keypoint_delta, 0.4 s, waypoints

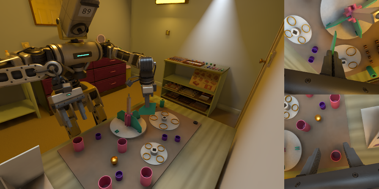R -238 355 439, 34 91 -25, -59 0 -81, 53. L 46 363 599, 10 99 1, -9 0 100, 2. Base. Camera 547, 3 46 89, 100 -6 0

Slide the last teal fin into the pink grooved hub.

R500500500500500500500500500 L433484434494500500505499512 B500500500
